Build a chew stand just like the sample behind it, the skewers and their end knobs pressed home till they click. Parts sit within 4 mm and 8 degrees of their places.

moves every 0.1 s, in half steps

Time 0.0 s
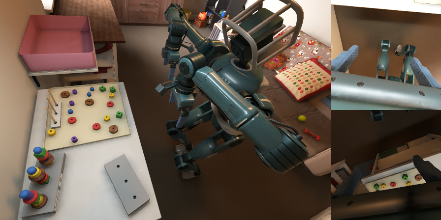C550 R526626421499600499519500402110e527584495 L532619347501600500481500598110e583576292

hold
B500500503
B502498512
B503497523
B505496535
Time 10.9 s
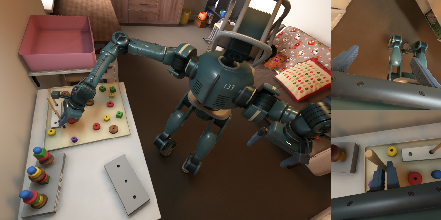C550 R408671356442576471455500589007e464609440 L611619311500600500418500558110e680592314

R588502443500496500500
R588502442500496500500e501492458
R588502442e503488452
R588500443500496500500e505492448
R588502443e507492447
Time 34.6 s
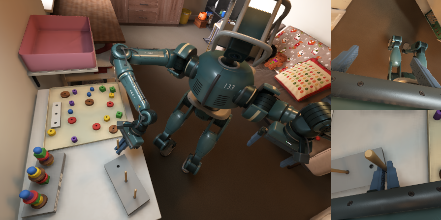C550 R479673327447576464443500582007e470606406 L611619311500600500418500558110e680592314

R553502462500494500500
R532500478
hold
hold
hold
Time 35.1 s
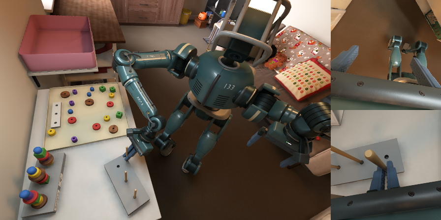C550 R487673321448577462441500581007e474606399 L611619311500600500418500558110e680592314

R500500500
R497500497
R478502485
R461506472
R459508472
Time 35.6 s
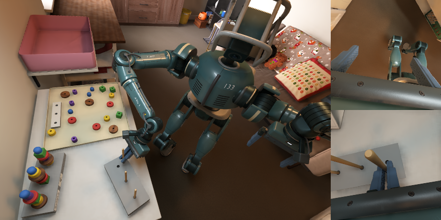C550 R484674319448577462441500581007e474607399 L611619311500600500418500558110e680592314

R470508478
R483506487
R495508496
R500512500
R500516500
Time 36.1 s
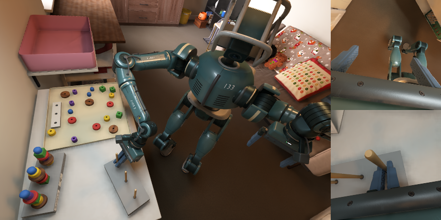C550 R479676315448576462441500581007e474609398 L611619311500600500418500558110e680592314

R500524500
R501536503
R499550502503498497500
R499562502507498492500
R499526497
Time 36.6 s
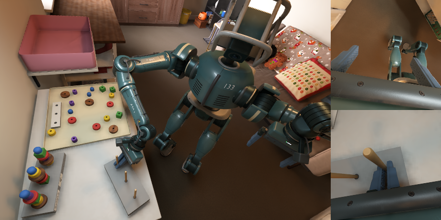C550 R479682315448577462441500581007e474613398 L611619311500600500418500558110e680592314

R500524500
hold
hold
R500510500501500498500
R501498498500500500500
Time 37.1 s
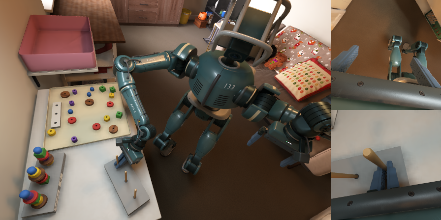C550 R479682315448577462441500581006e474613398 L611619311500600500418500558110e680592314

R501494498
Re504488495
R501494498499500502500
L500500500
hold
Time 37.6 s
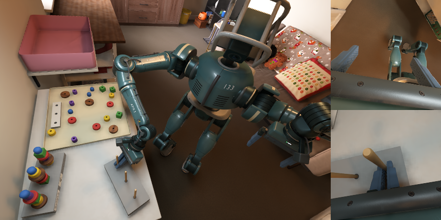C550 R479682315448577462441500581006e475611397 L611619311500600500418500558110e680592314

R501494498500500500540
R501494498500500500540
R499498502500500500540
R499502502500500500540
hold
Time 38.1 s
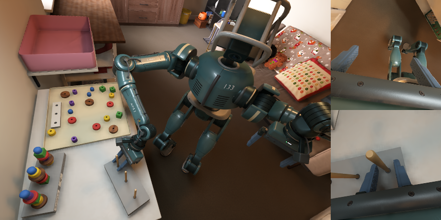C550 R479681315448577462441500581038e475611397 L611619311500600500418500558110e680592314

hold
hold
hold
R502498501
R515482510
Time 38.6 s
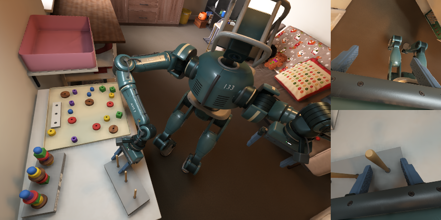C550 R479681315448577462441500581060e475611397 L611619311500600500418500558110e680592314

R527464525
R523456547
R505460566500502500500
R475478576502504501500
R450498582502506501500
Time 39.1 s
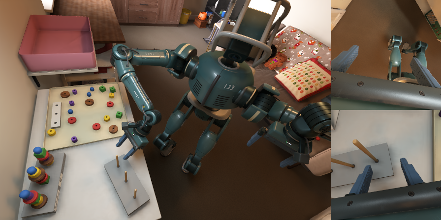C550 R482672327448576462442500581060e470605408 L611619311500600500418500558110e680592314

R439506582500506500500
R437506581500506500500
R437504581500506500500
R437506581500506500500e491504597
R438506579500506500500
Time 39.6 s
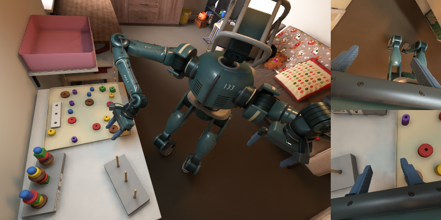C550 R465673350445576465446500584060e464607436 L611619311500600500418500558110e680592314

R440506580502506501500
R439506582502506501500
R437504581500506500500
R440506580
R438506579500504500500
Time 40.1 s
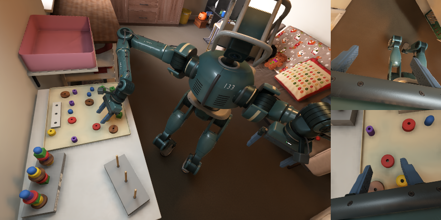C550 R446675374444576468451500587060e468613464 L611619311500600500418500558110e680592314

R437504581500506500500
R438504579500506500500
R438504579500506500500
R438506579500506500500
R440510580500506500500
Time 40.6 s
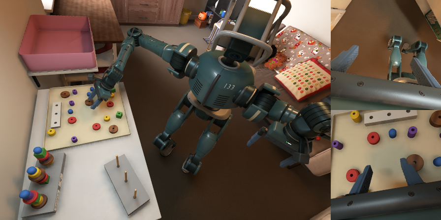C550 R428676397442577471456500590060e479620484 L611619311500600500418500558110e680592314

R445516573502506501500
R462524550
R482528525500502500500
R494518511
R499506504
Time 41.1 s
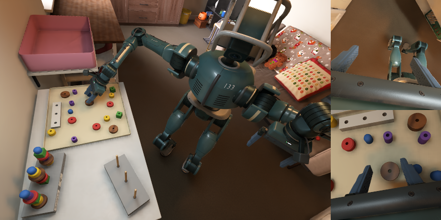C550 R419682408442577473458500591060e483621489 L611619311500600500418500558110e680592314

Re502508501
R500500500
hold
R504496501
R521484508
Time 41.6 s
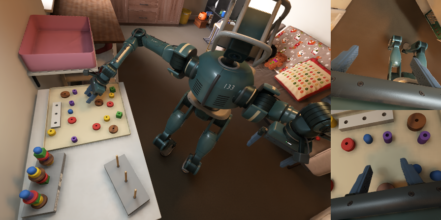C550 R420682409442577473458500591060e484622489 L611619311500600500418500558110e680592314

R539470517
R557458526
R566452529
R555460525
R537474516e532516523
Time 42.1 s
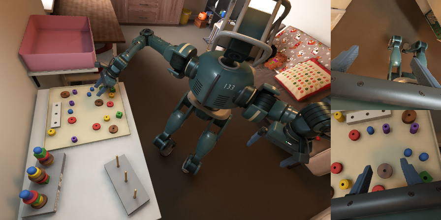C550 R434671415441576473458500591060e495625499 L611619311500600500418500558110e680592314

R519488507500500500500e517514511
R506496502e505500504
Re500498500
hold
hold
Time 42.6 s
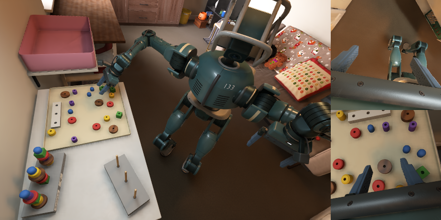C550 R436669416441576473458500591060e497627501 L611619311500600500418500558110e680592314

R494516493
R489532485
R487544478
R485550477
R487540482
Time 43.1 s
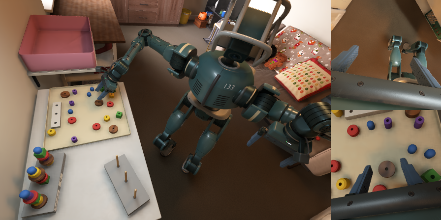C550 R434677413441577473458500591060e491624496 L611619311500600500418500558110e680592314

R492526488
R496512494
hold
hold
R502518501
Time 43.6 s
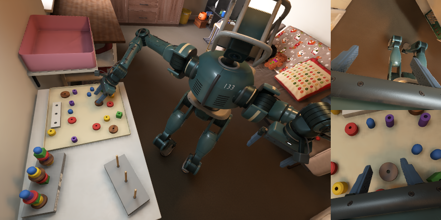C550 R432682410441576473458500591060e489623494 L611619311500600500418500558110e680592314

R502536501
R500538500
R502534501
R502526501
R500516500
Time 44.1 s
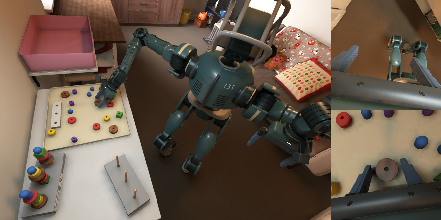C550 R432691410441576473458500591060e486622492 L611619311500600500418500558110e680592314

Re493490495
R500502500
hold
hold
R500500500500500500460
R500500500500500500460
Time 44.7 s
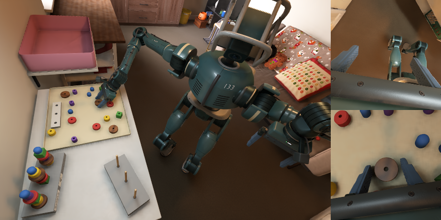C550 R432692410441576473458500591060e485621491 L611619311500600500418500558110e680592314

R500500500500500500460
R500500500500500500460
R500500500500500500490
R500500500500500500490
R500484500500500500490
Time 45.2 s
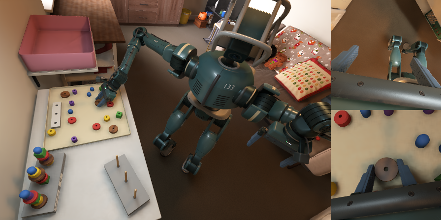C550 R432692410441576473458500591046e485621491 L611619311500600500418500558110e680592314

R500458500
R508438486
R522430464500498500500
R535442441
R546464423500496500500
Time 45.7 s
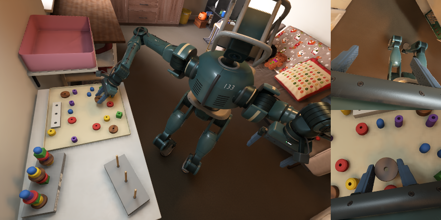C550 R437677403442576473457500590046e484620490 L611619311500600500418500558110e680592314

R554478414500496500500
R557482411500496500500
R556482410500496500500
R556482410500496500500e450474400 Le502500501
R557482411500494500500
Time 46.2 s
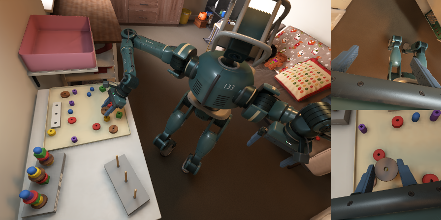C550 R453671378443576470454500589046e469615467 L611619311500600500418500558110e680592314

R555478412500494500500
R555482412501496498500
R556482410500496500500
R557482411500494500500e496476385
R557480411e506474387
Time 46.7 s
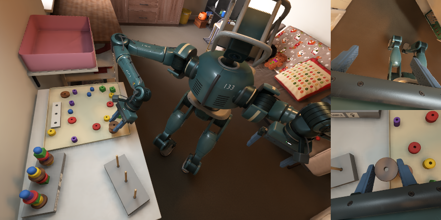C550 R469666353444577468450499586046e464609435 L611619311501600500418500558110e680592314

R556480410498496499500
R555480412498494499500
R555480412500494500500
R556480410
R557482411500496500500
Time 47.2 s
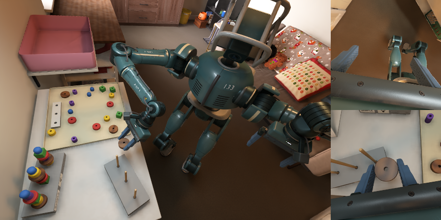C550 R485660329446577466447500585046e471605407 L611619311501600500418500558110e680592314

R557482411497494501500
R556480410497494501500e552490419
R555480412500494500500e557490423
R555480412e562496427
R555482412498496499500e567500431
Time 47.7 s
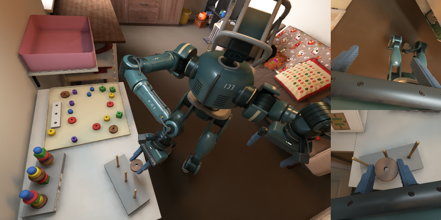C550 R501655304447577464443499582046e486603384 L611619311500600500418500558110e680592314

R548484424497494501500
R536488445
R518492468
R505496487
hold
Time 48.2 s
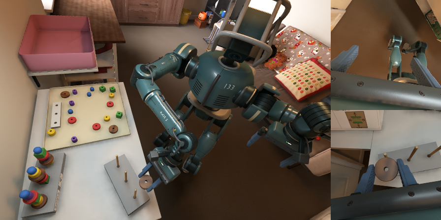C550 R509652291448576462441500581046e497604375 L611619311500600500418500558110e680592314

hold
R500500500
hold
R489500494
R469502480
R461506474
